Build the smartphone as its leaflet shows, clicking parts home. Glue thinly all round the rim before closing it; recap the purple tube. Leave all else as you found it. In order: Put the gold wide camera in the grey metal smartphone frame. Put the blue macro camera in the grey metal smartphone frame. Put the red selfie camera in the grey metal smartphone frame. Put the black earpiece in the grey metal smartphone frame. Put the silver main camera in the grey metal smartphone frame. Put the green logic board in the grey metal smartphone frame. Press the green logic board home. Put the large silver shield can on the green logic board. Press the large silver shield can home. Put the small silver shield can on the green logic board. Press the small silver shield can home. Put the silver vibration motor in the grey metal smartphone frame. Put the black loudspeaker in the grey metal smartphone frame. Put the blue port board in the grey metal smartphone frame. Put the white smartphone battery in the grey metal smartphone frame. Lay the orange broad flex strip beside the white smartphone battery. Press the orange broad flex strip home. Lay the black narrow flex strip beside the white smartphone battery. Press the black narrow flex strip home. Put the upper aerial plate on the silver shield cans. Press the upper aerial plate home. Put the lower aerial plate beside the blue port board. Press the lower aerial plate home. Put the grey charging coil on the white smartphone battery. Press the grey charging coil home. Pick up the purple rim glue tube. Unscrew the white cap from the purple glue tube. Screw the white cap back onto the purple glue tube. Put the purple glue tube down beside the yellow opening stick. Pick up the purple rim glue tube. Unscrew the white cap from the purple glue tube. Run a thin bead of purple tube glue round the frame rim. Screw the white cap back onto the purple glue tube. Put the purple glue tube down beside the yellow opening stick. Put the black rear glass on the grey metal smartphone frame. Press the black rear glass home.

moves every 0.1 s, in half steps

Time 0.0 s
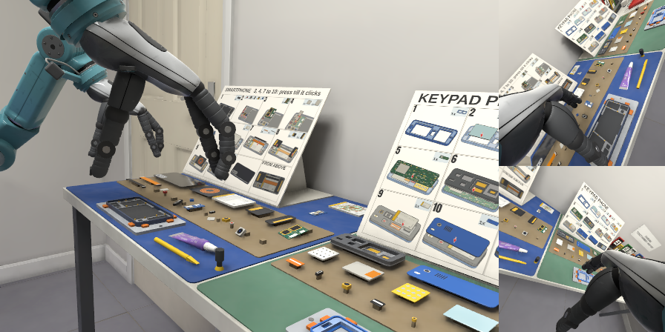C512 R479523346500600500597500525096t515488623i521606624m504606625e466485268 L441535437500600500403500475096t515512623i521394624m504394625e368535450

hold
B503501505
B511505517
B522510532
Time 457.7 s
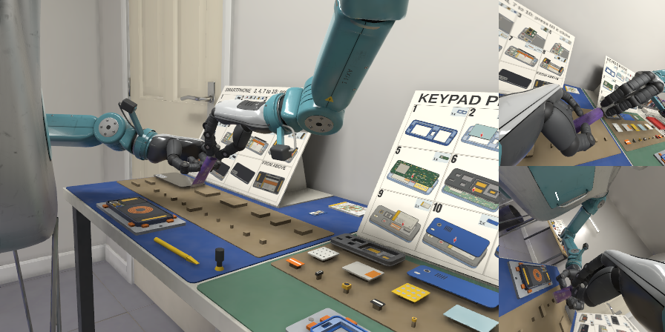C512 R487530424462575555422443525001t516538624i524552625m507556625e525466338 L482542431558537428422502438009t518471608i518438609m506455563e362522453

Lt500502500i500498500
Lt500503500i500496500m500500501
Lt499506500i499493499m500501504
Lt499504500m500502507
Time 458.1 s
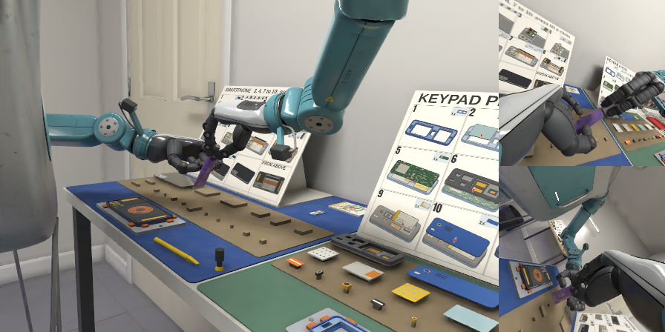C512 R487530424462575554422443525000t516539623i524552625m507556625e525466338 L482541431558537428422502437016t517475608i517433608m506455566e362522453

Lt499502499m500502508
Lm500500506
Lm500500504
hold
hold
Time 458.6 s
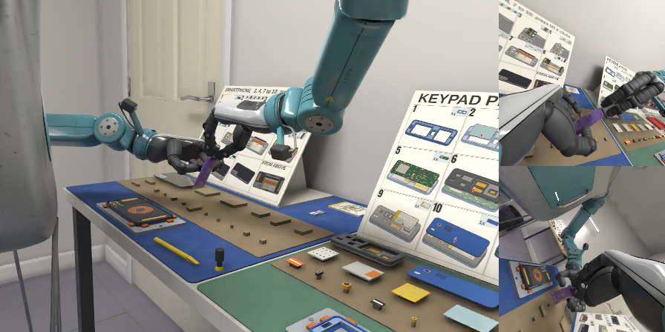C512 R487530424462575554422443525000t516539623i524552625m507556625e525466338 L482542431558537428422502438018t517476607i517430608m506457574e362522453

Lm500500501
Rt501518493i497491496m498489494
L498500502
L497498506
L493496509
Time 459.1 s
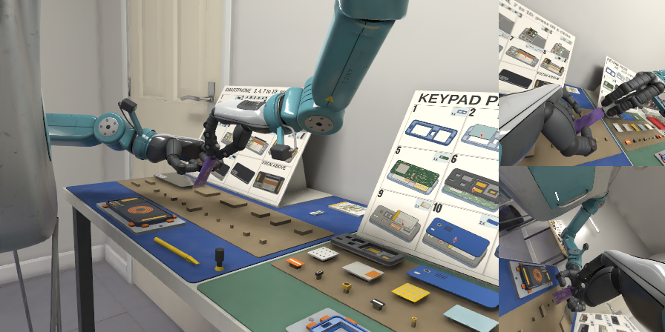C512 R487530424462575554422443525000t515539623i524552625m505554624e525466338 L481541432558537428422501437018t517476607i517430608m506457574e362521453

L491494511
L489492513e490482521
L490492515e490480523
R500500500498504502500 L491492513
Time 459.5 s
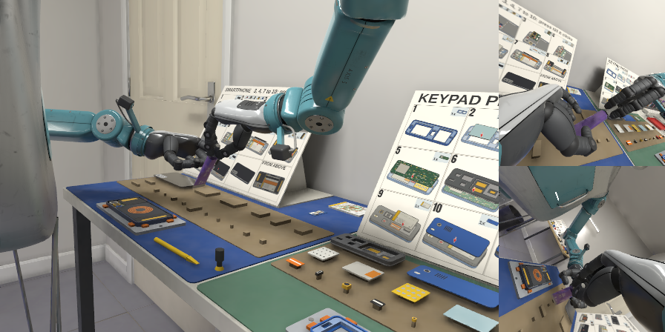C512 R487530424462575554422443525000t515539623i524552625m505554624e525466338 L479540434558537428422502437018t517476607i517430608m506457574e360518457

R500500500495510507500 L491494509
R502500498491516511500 L495496507
R502500498491520513500
R500500500490522515500
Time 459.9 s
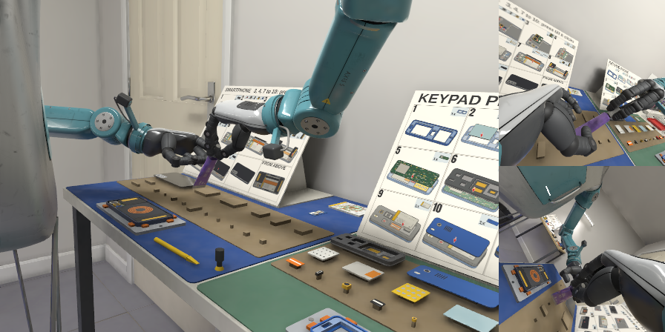C512 R487530424463575554429439535000t515539623i524552625m505554624e526467335 L478539436558537428422502438018t517476607i517430608m506457574e359517459

R500500500490522517500e502504484
R500500500488524517500
R500500500488526519500
R500500500488526519500
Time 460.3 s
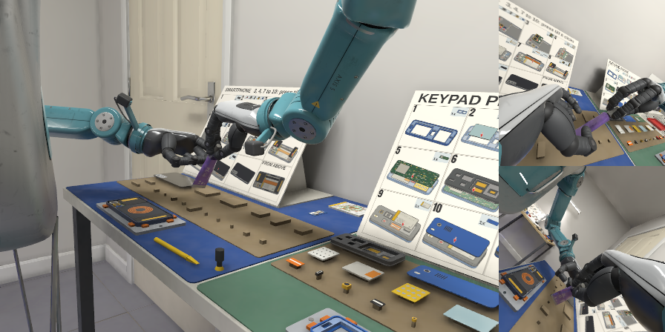C512 R487530424463575554445435552000t515539623i524552625m505554624e526468331 L478539436558537428422502438018t517476607i517430608m506457574e359517459

R500500498486528520500
R498498500488526519500
R498500500490522515500
R500500500493516513500
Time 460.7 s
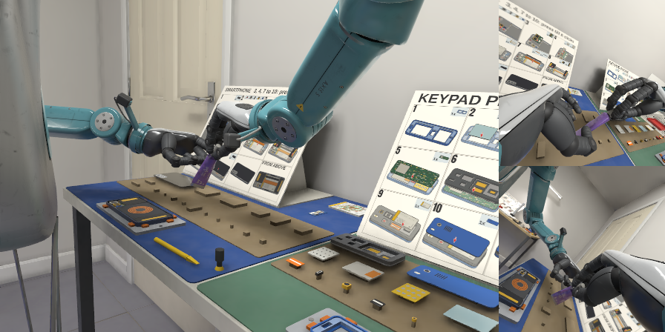C512 R486530424463575554464435566000t515539623i524552625m505554624e527472325 L478539436558537428422502438018t517476607i517430608m506457574e359517459

R500498500493516511500
R500500500493516511500
R500500498493516511500
R500500498493516513500
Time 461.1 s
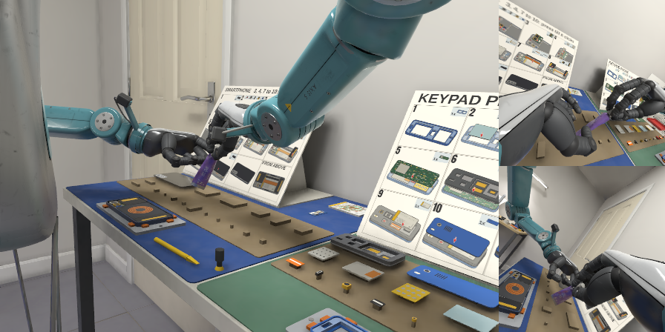C512 R486530424463575554477436573000t515539623i524552625m505554624e526476321 L478539436558537428422502438018t517476607i517430608m506457574e359517459

R500500500491516513500
R500500500491516513500
R500500502493518513500
R500500500493518513500
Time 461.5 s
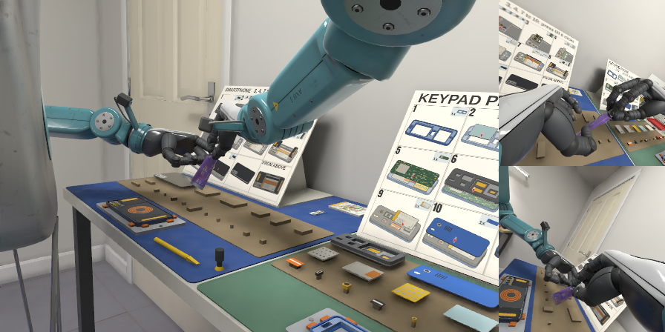C512 R486530424462575554492439579000t515539623i524552625m505554624e524482316 L478539436558537428422502438018t517476607i517430608m506457574e359517459

R500500500491518511500
R498498500491516511500
R500500500491518513500
R500500500493518513500
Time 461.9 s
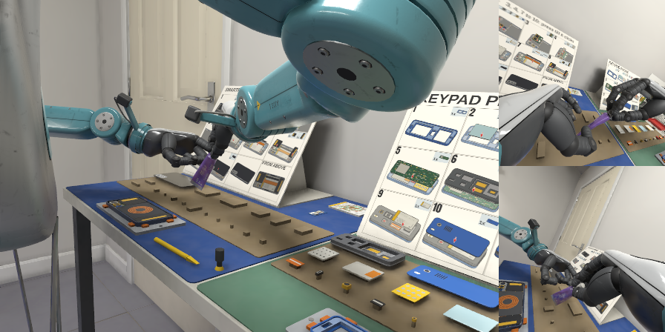C512 R486530424462575554508445583000t515539623i524552625m505554624e519493310 L478539436558537428422502438018t517476607i517430608m506457574e359517459

R500500500491518513500
R500500500491518513500
R500500500491518513500
R500500500491518513500
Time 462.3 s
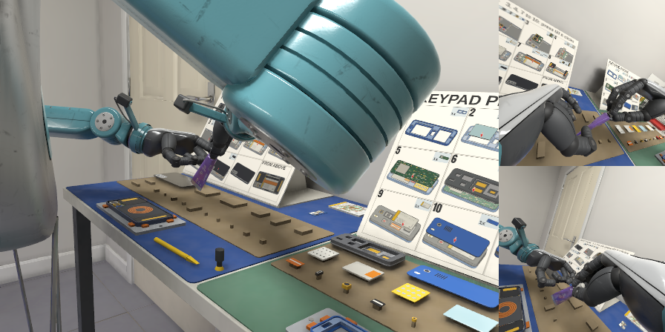C512 R486530424462575554523452584000t515539623i524552625m505554624e511504307 L478539436558537428422502438018t517476607i517430608m506457574e359517459

R500500500491520513500
R498500500491520513500
R498500500491518513500
R500500502491518513500
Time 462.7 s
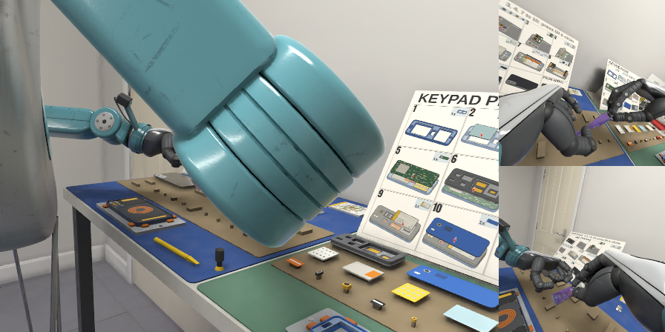C512 R486530424462575554539460583000t515539623i524552625m505554624e505511306 L478539436558537428422502438018t517476607i517430608m506457574e359517459

R500500500491520513500
R500498500491520513500
R500498500491518513500
R500500502491518513500
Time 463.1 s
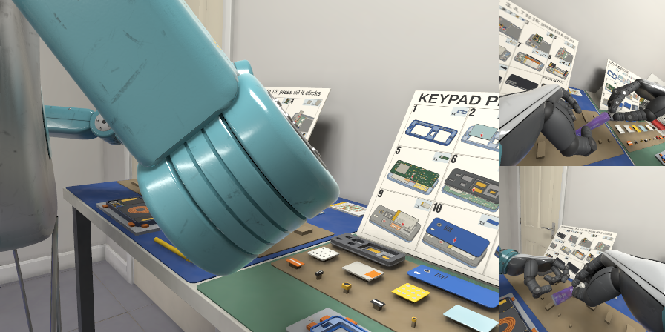C512 R486530424463575554554470579000t515539623i524552625m505554624e500516307 L478539436558537428422502438018t517476607i517430608m506457574e359517459

R498502500491518513500
R500498500491518513500t500517494i497490496m500491496
R500498500491518513500
R500500500491518513500
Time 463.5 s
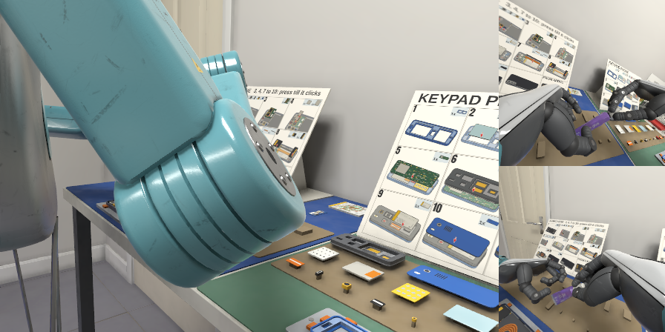C512 R486530424462575554566481573000t514539624i524552625m505554624e495520310 L478539436558537428422502438018t517476607i517430608m506457574e359517459

R498500500491518513500
R498500500491518513500
R500500502491518513500
R500500502491518511500t502518493m501490495e476518523
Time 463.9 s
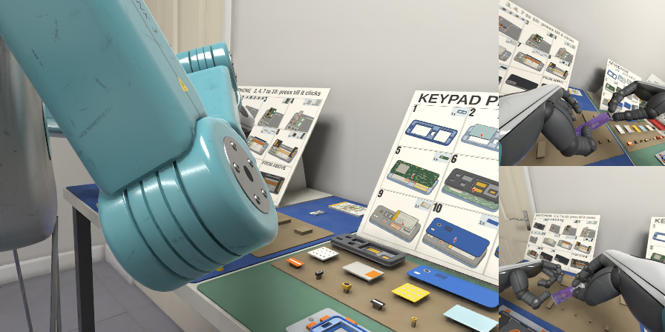C512 R486530424462575554576492564000t514539624i524552625m505555624e492523314 L478539436558537428422502438018t517476607i517430608m506457574e359517459

R496496504491514511500e510496521
R496496502491514511500e592436513
R502500500491516511500e624402511
R510506495491520513500t503520491i497489495m498488493e576434512 L500500500
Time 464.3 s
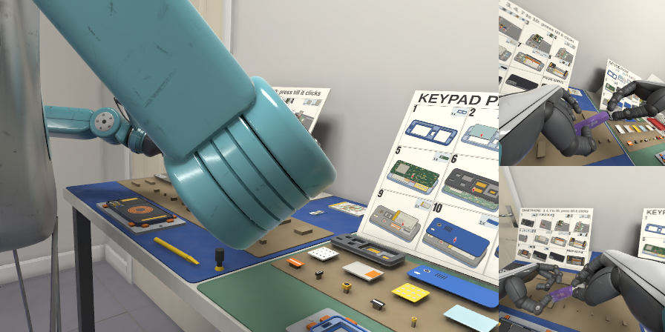C512 R486530425463575554583502555000t514539624i524552625m507555625e505513317 L478539436558537428422502437018t517476607i517430608m506457574e359517459

R504502496491518513500t504523490i496488495m498487493
R498500498491516513500t503519492i497490496m499489494
R498498500491516513500t503517493i497491496
R500500502491516513500
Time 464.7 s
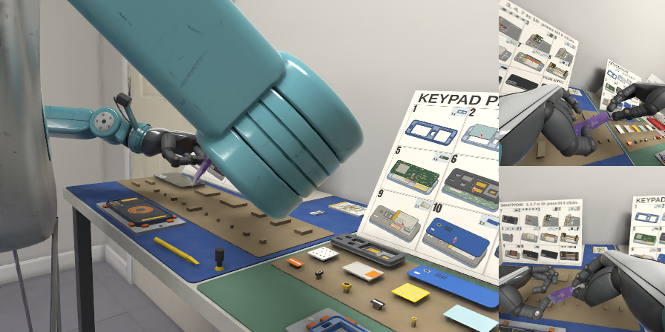C512 R486530424462575554589513544000t514539624i524552625m507555625e506512321 L478539436558537428422502438018t517476607i517430608m506457574e359517459

R502500502491516511500
R500500500491516511500
R500500500491516511500
R500500500491516511500
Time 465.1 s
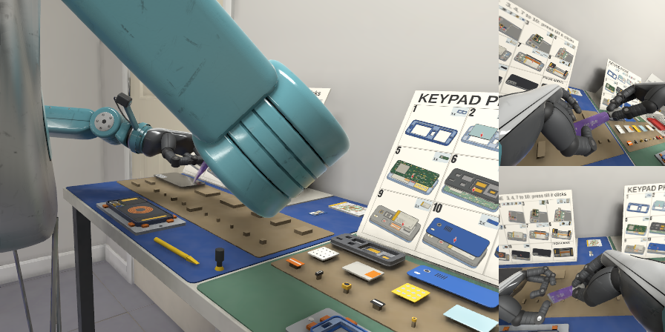C512 R486530424462575554592523532000t514538624i524552625m507555625e505513325 L478539436558537428422502438018t517476607i517430608m506457574e359517459

R500500500493516511500
R500500500491518513500
R500500500490522517500e497498528
R500498502488524517500e507486529
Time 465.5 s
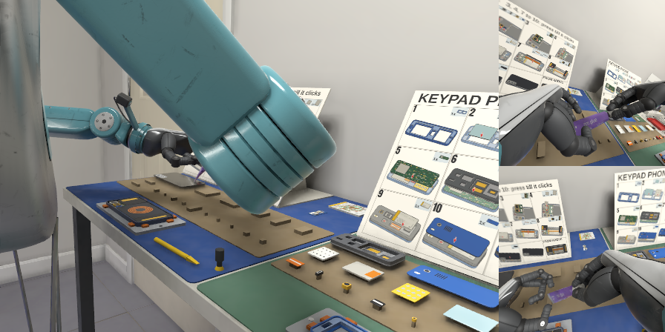C512 R486530424462575554592534517000t514538624i524552625m507555625e504513330 L478539436558537428422502438018t517476607i517430608m506457574e359517459

hold
hold
Rt504518493
R500500500500500500500
